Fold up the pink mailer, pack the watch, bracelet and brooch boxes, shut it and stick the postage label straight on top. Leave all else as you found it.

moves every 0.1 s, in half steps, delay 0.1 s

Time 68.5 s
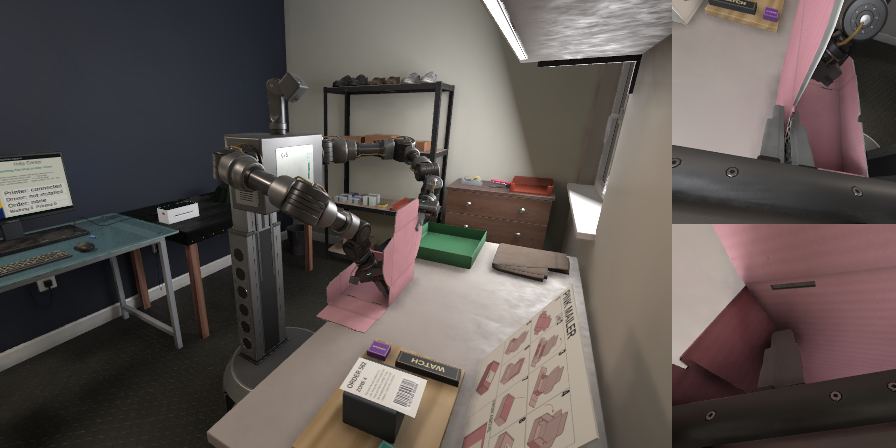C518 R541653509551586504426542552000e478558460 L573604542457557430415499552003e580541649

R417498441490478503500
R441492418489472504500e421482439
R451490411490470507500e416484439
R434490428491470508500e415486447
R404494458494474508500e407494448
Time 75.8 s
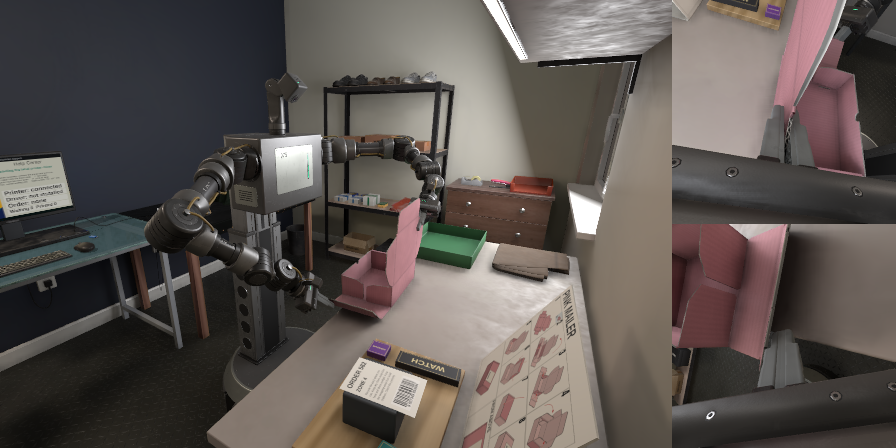C518 R501646484568567530490548413000e411563435 L574604542458558430413498550003e580541648

R583444509503522520500
R582446514500524520523e616446502
R579452524500526520500
R574460538497526520513
R558470556494526521500
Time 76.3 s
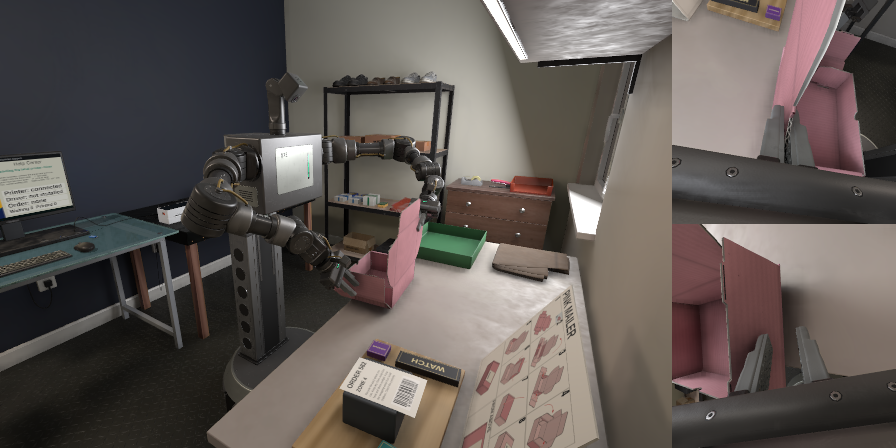C518 R520633488561577518466546418033e438552437 L574604542457558431414497551003e580541648

R544474568490522517511 L493504500
R524468561492512511500 L488504503502502497500
R512462547498506503505 L482504507499502494500
R506482539506502499500 L485504506499502494500
R506508539509500494500
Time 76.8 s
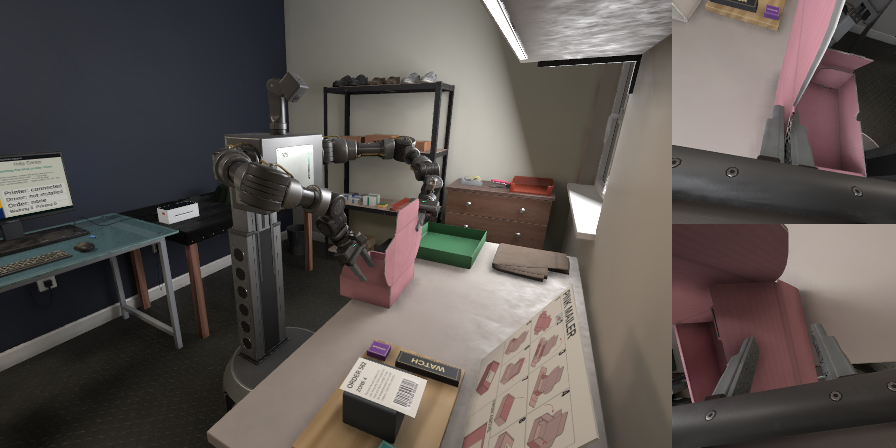C518 R527626500555583508453538421055e459543445 L573604542458558430414499551003e580541649

R506518529508500496500e509522504
hold
hold
hold
R507518510504498498514
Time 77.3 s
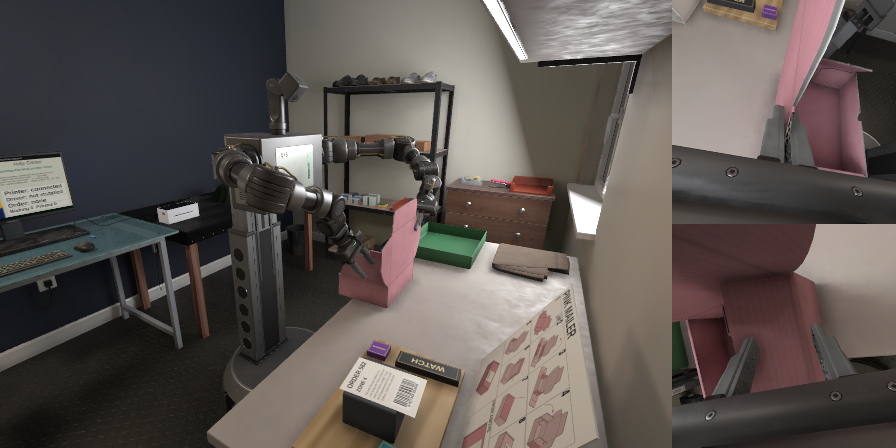C518 R528627505557582511453543423055e461546446 L572604543458558431415500552003e580541649

R516534519505498496524
R516546522495500504500
R516540519482500511500
R511538516471500518500
R506536509467500520496
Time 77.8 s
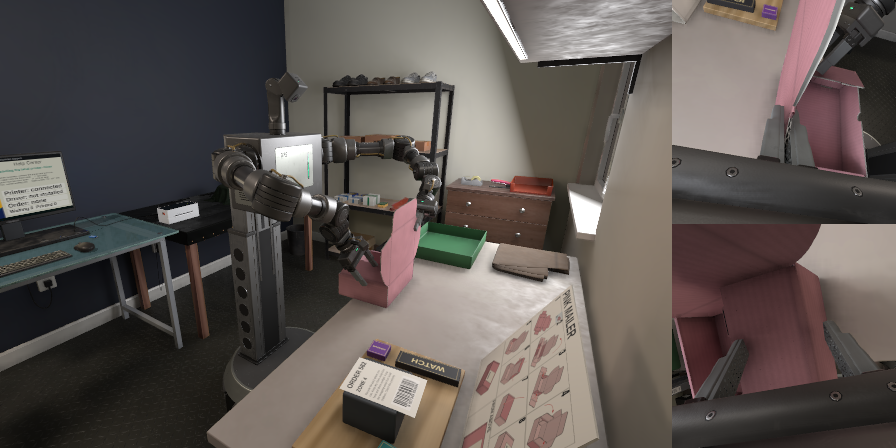C518 R530634509555583509453540421079e467550450 L572604543458558431415500552003e580541649

R503534502464500521500
R501532498464500521488
R499532494464500521500e579490594
R498534493468500519483e567496585
R494540488474500515500e545514566
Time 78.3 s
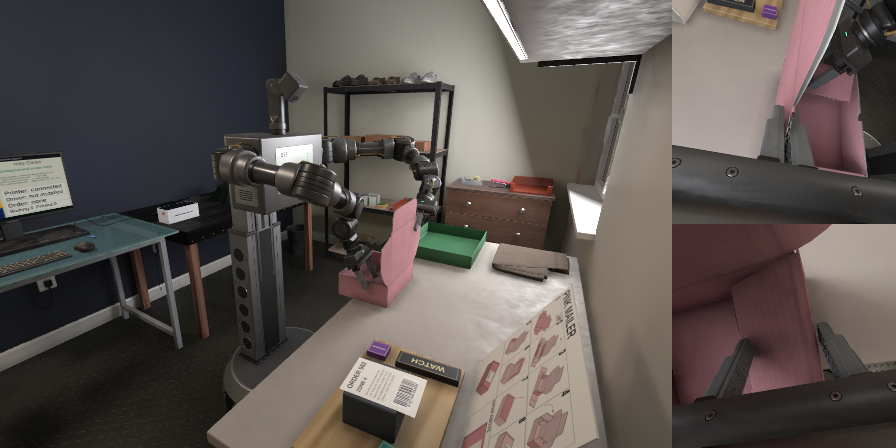C518 R531643510539590483449505414061e491547474 L572604543458559431415500552003e580541649

R492546487480502513486
R494542488 L501504496
R498528493498500503489
R497516490 L502504494
R499508494504500498490 L500504493
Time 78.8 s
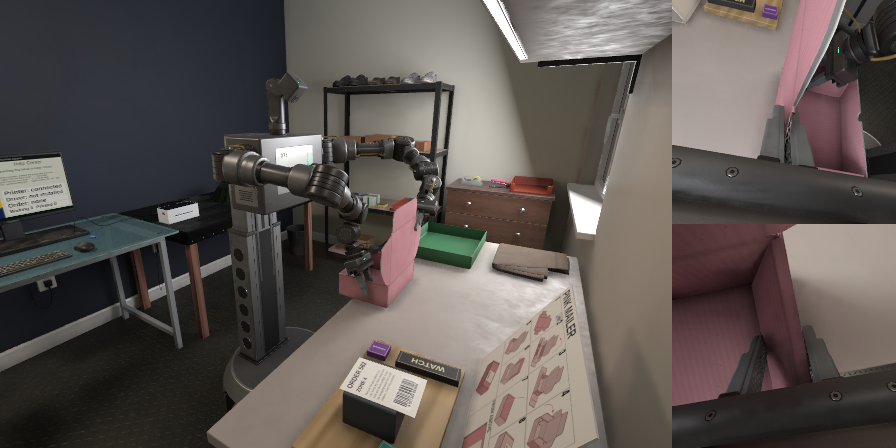C518 R529650507532590471448492415034e494551479 L572604543458559431415501552003e580541649

R497504490505502496500 L500504493503502500500
R497502488507502498490 L500504493
R496500485505502496500 L502504494
R497500488504500498500
R496500492501500498497
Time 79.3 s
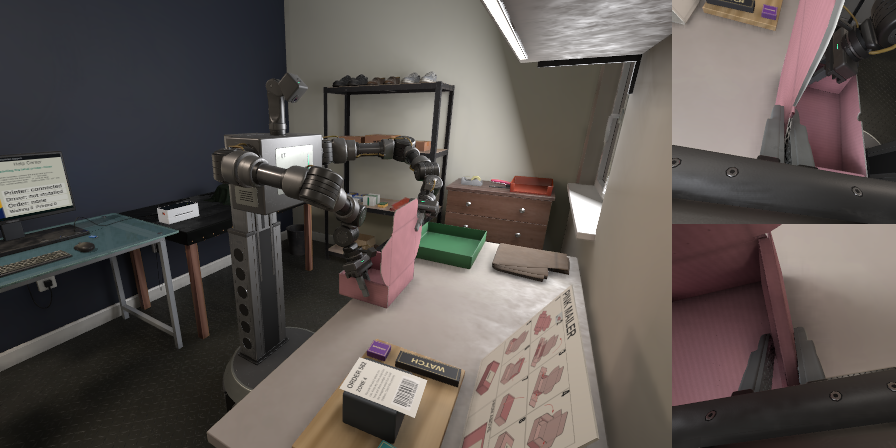C518 R529650505536590478448500415021e490551472 L572604542457559431415500553003e580541648

hold
R498500496
R498500496499500502490
R498500496499500502490
R498500496499500502491
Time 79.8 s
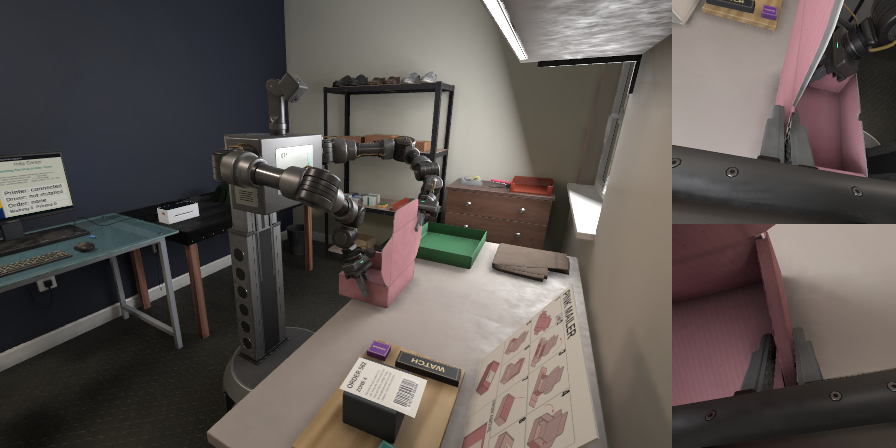C518 R529650505537590479448501415016e489551471 L572604542457558431415500553003e580541648

R500500497496500502492
R501500498497500500494
R502502501499500502495
R502502501499500502495 L500504500
R502502501500500500500
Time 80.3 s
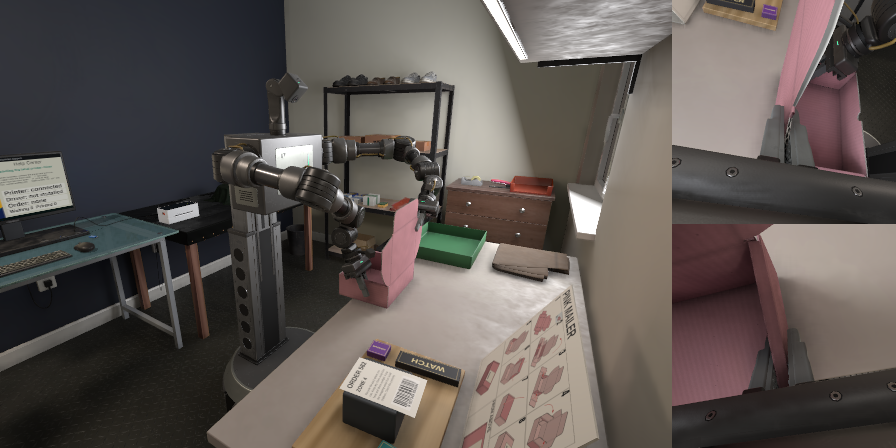C518 R528650504536590478447500415009e489551471 L572604542457559431415500553003e580541648

R502506501500500500508
R502512501
R502520501
R502526501
R502530501
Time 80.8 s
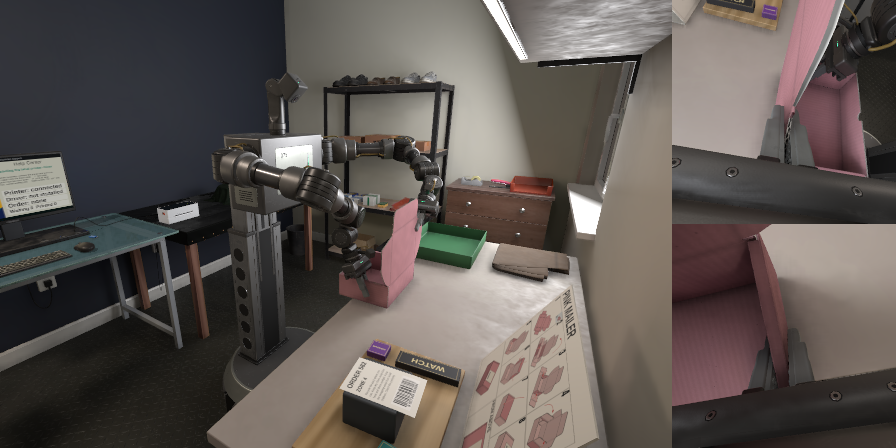C518 R528651504536590477447500415010e489553472 L572604542457559431415500553003e580541648

R502530501
R502532501
R502538501
R503538500
hold
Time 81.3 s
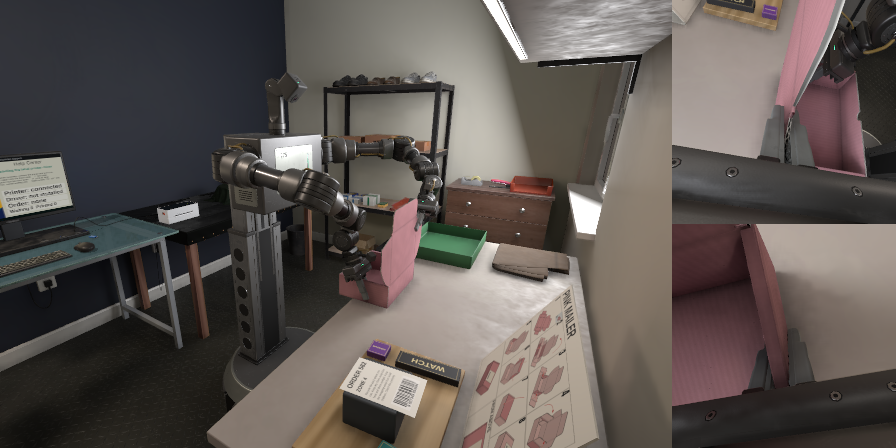C518 R528653505533592479447500415010e488554471 L572604542458559431415501553003e580541648

hold
R507532498
hold
R507528498496500489490 L504504495502500501500
R506514499 L504502495500500503500
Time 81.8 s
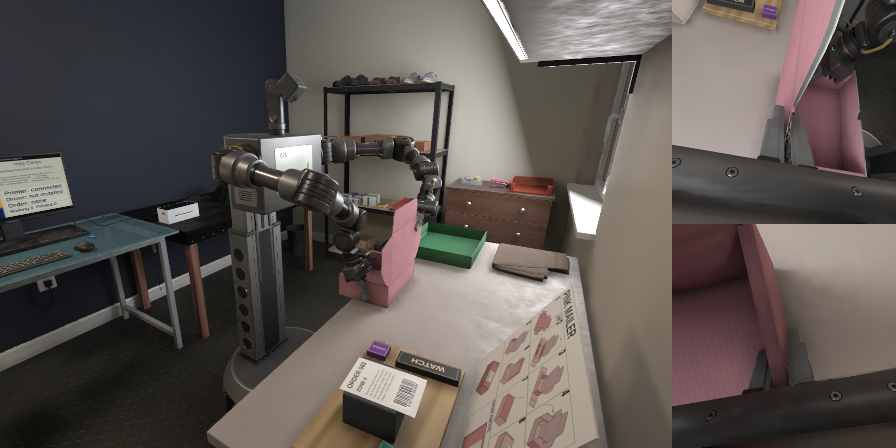C518 R528654505532592480448500415009e488554471 L572604542458559431415501553003e580541648

R504492498 L504494495499500504500
R503462500e508466506 L502466497
R504428501e509440502 L501434498
R504408505 L497414500
R502410504500496497500 L494416501
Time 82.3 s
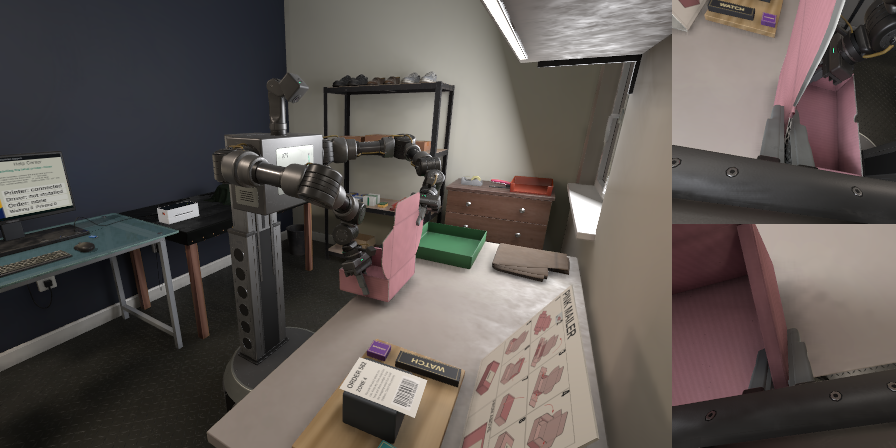C518 R528643504535591477447499415009e490545472 L573594542456558431415499553003e579536650

R502440501 L495446496
L499478494
hold
hold
hold
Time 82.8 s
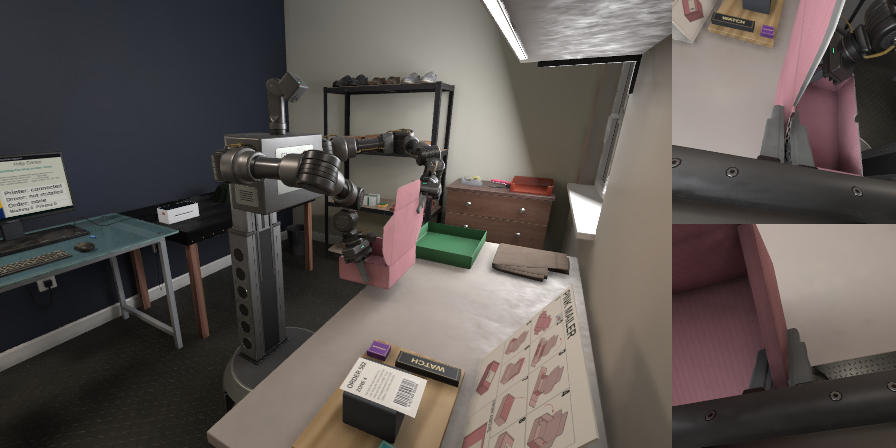C518 R528636504534591478447499415009e489540471 L573587542456558431415499553003e579533651

B500500498
B500500491
B499500481
R502498501 B499500470
R500496500501498496500 L495500494 B499500460
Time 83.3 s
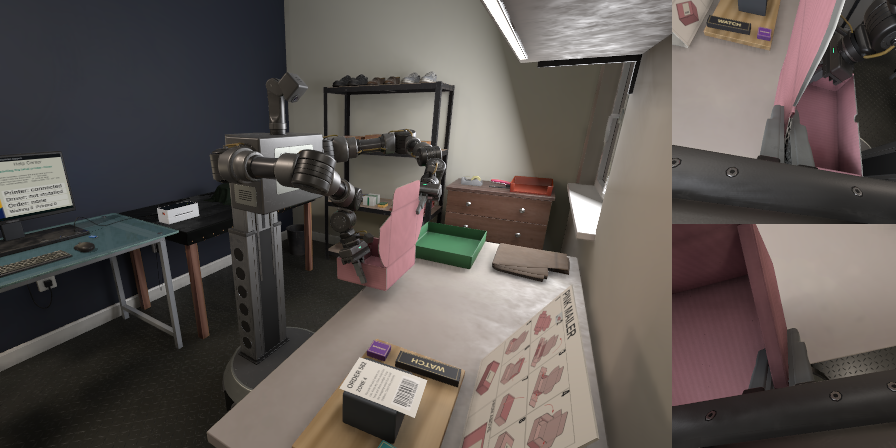C518 R524636501534591476444499417009e486540470 L571587537454558432417499556003e580533647

B499500451
B499500444
B499500437
R502496501 B498500431
L495502496 B498500425
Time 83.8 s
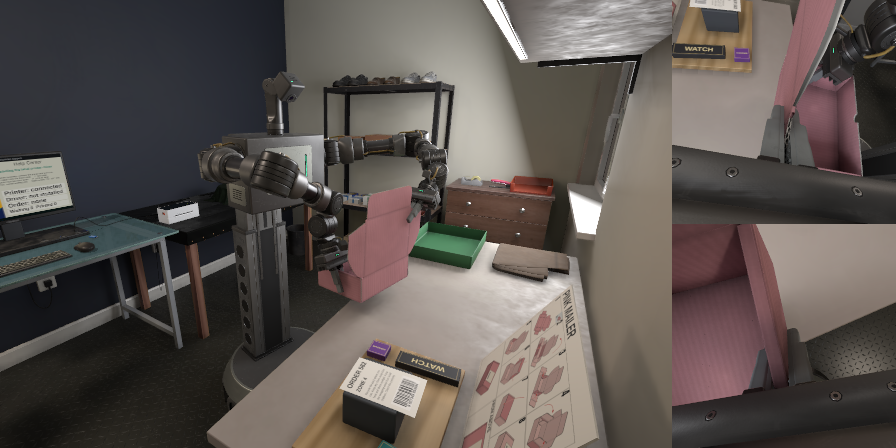C518 R500636483527591469426499432009e454540461 L554587507440558445432499573003e589533610

B498500423
L495500496 B498500421
B498500419
B498500419
B498500421
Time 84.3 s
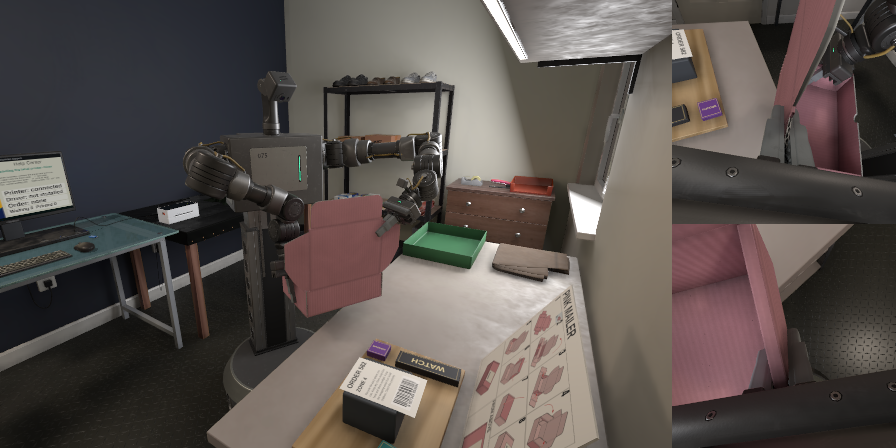C518 R468636470518591463411499455009e422540461 L526587479427558463454499589003e588533574

B498500424
B498500428
B498500434
B498500440
L499500502 B498500448
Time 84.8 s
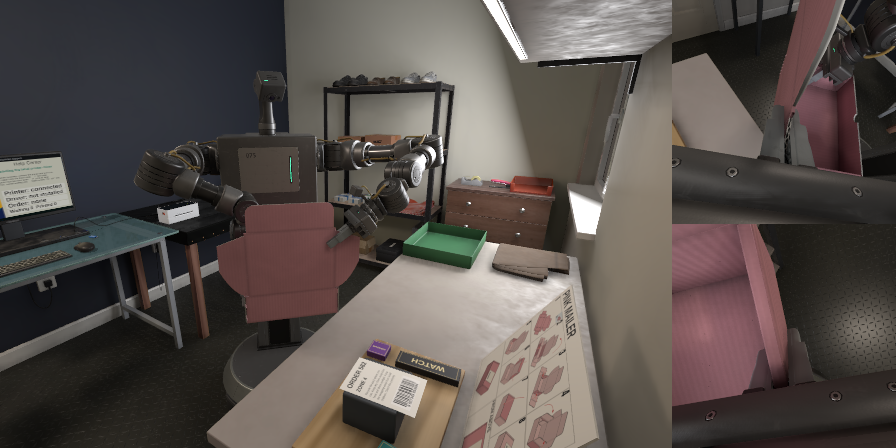C518 R431636466507591459402499482009e380540473 L489587458420558486482499598003e574533527

R506496502 B499500456
B499500466
R507496500 B499500476
L502502501 B500500485
R509494502 L503500502 B502500494
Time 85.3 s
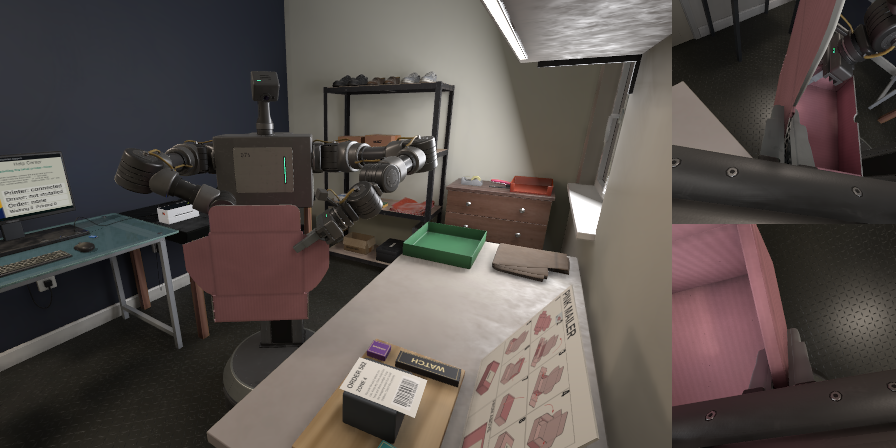C518 R416636468502591459400499494009e366540480 L472587453419558495493499600003e565533512

B509500500
B522500501
B536500501
B548500500
B557500500
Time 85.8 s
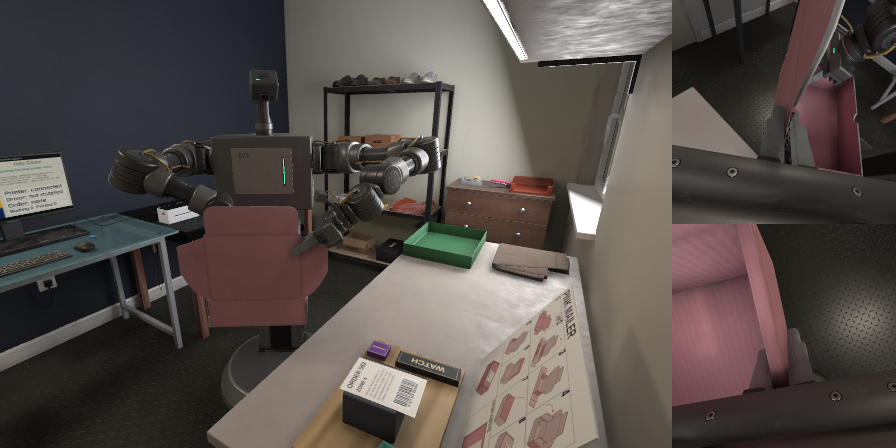C518 R416636455502591458400499494009e367540466 L473586440418558495494499600003e565533497

B561500500
B561500500
B558500500
B552500499
L496500502 B542500499
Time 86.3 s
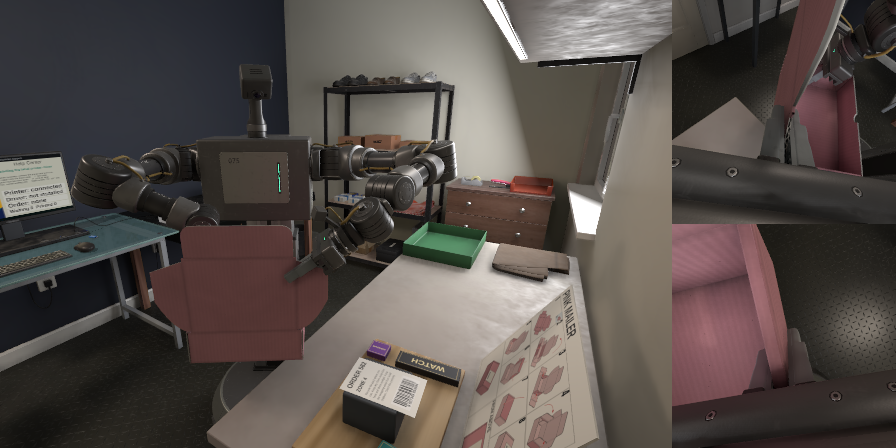C518 R417637422502591459400499494009e367540435 L474587407418558496494499600003e566533466

B531500499
B517500500
B505500502
B499500507
B499500516
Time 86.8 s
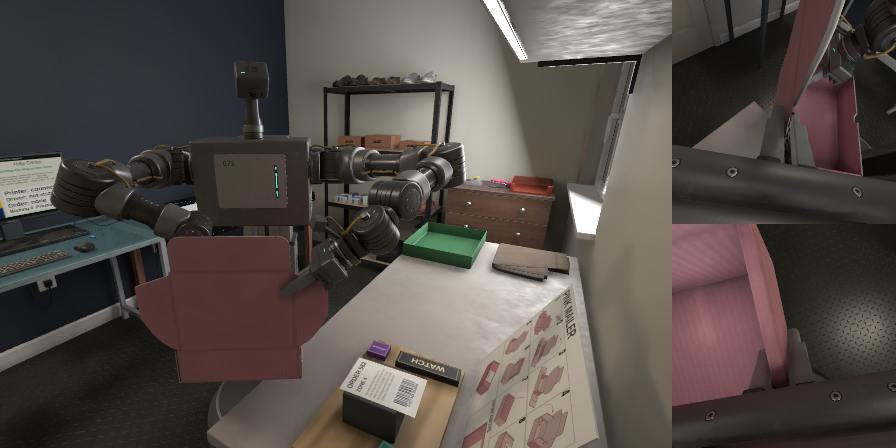C518 R418636414502591459400499494009e368540426 L475587399418558495493499600003e567533458

R506496499 B500500525
R508498496 L501504496 B500500533
L501502498 B500500541
L499500504500498500500 B500500549
B500500556
